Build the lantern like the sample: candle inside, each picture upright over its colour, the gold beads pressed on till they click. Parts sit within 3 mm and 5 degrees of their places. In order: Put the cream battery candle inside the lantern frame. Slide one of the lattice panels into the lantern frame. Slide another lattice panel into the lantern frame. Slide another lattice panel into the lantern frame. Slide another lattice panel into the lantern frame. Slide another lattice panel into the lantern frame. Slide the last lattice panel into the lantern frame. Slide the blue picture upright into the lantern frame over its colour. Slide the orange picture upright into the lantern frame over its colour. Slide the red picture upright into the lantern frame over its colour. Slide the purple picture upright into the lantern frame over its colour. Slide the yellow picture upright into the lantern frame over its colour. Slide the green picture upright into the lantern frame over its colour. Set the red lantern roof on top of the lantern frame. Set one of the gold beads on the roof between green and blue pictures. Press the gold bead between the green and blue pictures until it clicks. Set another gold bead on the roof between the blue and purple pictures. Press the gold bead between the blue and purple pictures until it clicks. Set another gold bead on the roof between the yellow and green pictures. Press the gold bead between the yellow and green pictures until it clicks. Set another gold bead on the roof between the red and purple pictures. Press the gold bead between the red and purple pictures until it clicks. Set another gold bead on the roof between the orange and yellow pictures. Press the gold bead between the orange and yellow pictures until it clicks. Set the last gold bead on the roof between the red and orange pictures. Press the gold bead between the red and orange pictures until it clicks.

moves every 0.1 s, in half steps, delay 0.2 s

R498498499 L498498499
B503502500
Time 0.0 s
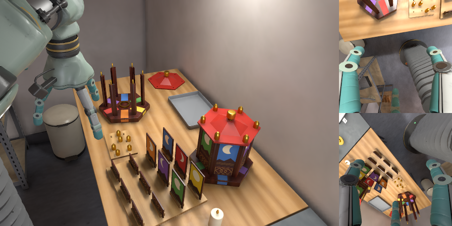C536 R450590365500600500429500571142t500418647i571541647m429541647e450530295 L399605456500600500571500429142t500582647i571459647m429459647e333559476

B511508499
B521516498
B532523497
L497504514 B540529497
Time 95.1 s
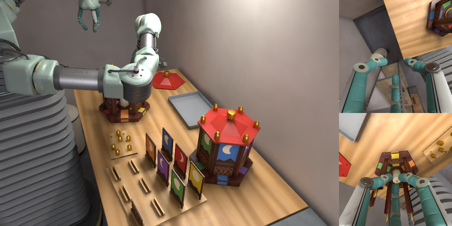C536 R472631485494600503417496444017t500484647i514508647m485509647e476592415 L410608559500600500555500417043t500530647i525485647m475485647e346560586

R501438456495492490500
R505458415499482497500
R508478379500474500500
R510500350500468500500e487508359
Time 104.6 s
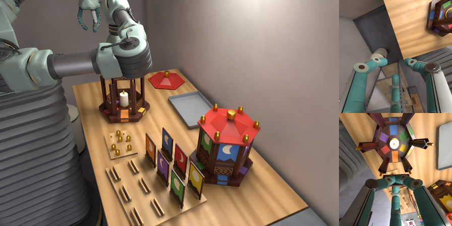C536 R456621475501600496591497458000t500493646i506502646m491506646e475576412 L410608559500600500555500417043t500530647i525485647m475485647e346560586

R498524499
R498522499
R499516497
hold
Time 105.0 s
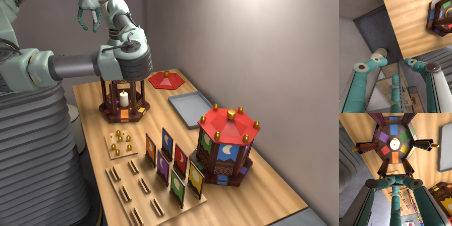C536 R455626475501600496591497459000t500493646i506502646m491506646e476578412 L410608559500600500555500417043t500530647i525485647m475485647e346560586

Rt500515491i481490486m520488486
Rt500517490i478489484m523487484
Rt500519488i476488481m525485481
Rt500520487i475487480m526485480
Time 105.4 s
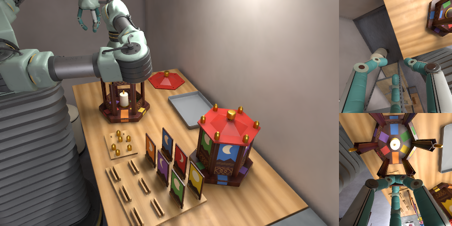C536 R455626475502600496591497459000t500493646i506502646m491505646e476579412 L410607559500600500555500417043t500530647i525485647m475485647e346560586

R501494498
R499486497
R499478497
R498470499t500517489i478489483m523486483e499488504
R496470499t500513492i482491487m519488487e499488504
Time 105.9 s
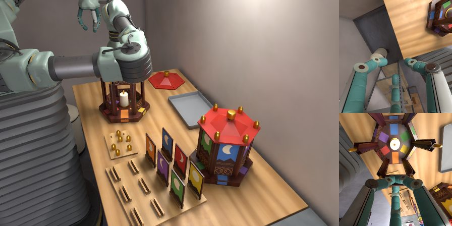C536 R456625475501600496591497459000t500493646i506502646m491506646e476578412 L410608560500600500555500417043t500530647i525485647m475485647e346560586

R496478499e499492504
R496486499e499494502
Rt500514492m519489487e500502506
hold
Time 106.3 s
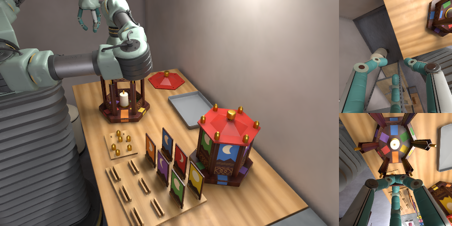C536 R455621475501600496591497459000t500493646i506501646m491505646e475576412 L410608559500600500555500417043t500530647i525485647m475485647e346561586

hold
hold
R499498497
hold
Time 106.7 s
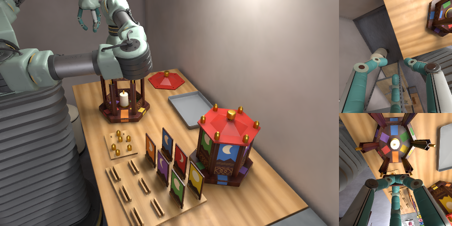C536 R455621475501600496591497459000t500493646i506502646m491506646e476577412 L410608559500600500555500417043t500530647i525485647m475485647e346560586

R499506497
R499512497
R499518497
R499518497
R499518497
R499518497
